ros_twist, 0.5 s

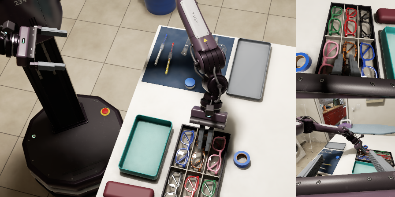R 321 105 390, 27 92 -29, 96 -29 -1, 110. L 598 426 55, 56 -41 -72, -59 -81 0, 13. Camera 1243 131 1422, -54 12 -83, 34 94 -9

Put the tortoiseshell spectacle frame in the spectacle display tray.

right_twist: {linear: {x: 0.000, y: 0.000, z: 0.000}, angular: {x: 0.00, y: 0.00, z: 0.00}}
right_gripper: {position: 0.110}
left_twist: {linear: {x: -0.101, y: 0.014, z: 0.134}, angular: {x: 0.00, y: 0.00, z: 0.00}}
left_gripper: {position: 0.013}
